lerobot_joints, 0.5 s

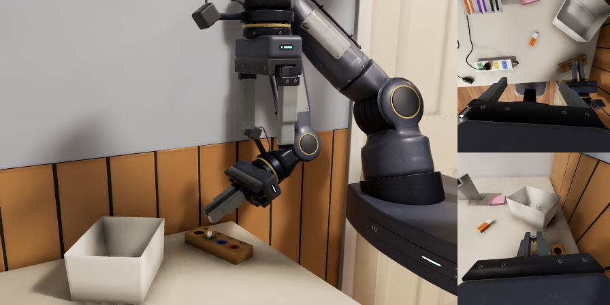R joints 4 42 -6 142 -8 -65 157, 459 -183 87, 87 13 -47, 18 -98 6, 12. L joints -40 33 -7 81 -13 78 38, 445 1 275, 0 0 -100, 0 -100 0, 110. Torso joints 529. Camera 699 529 374, -35 -91 -23, -93 36 0
{"right_j1.pos": 4.4, "right_j2.pos": 41.9, "right_j3.pos": -5.6, "right_j4.pos": 141.7, "right_j5.pos": -8.0, "right_j6.pos": -64.7, "right_j7.pos": 156.7, "right_grip.pos": 11, "left_j1.pos": -40.0, "left_j2.pos": 33.4, "left_j3.pos": -7.3, "left_j4.pos": 80.9, "left_j5.pos": -13.0, "left_j6.pos": 77.5, "left_j7.pos": 37.6, "left_grip.pos": 100, "t1.pos": 528.6}

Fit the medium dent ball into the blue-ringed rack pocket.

{"right_j1.pos": 3.8, "right_j2.pos": 41.9, "right_j3.pos": -5.7, "right_j4.pos": 141.8, "right_j5.pos": -7.0, "right_j6.pos": -65.1, "right_j7.pos": 156.4, "right_grip.pos": 0, "left_j1.pos": -40.0, "left_j2.pos": 33.4, "left_j3.pos": -7.2, "left_j4.pos": 80.8, "left_j5.pos": -13.0, "left_j6.pos": 77.6, "left_j7.pos": 37.6, "left_grip.pos": 100, "t1.pos": 528.4}
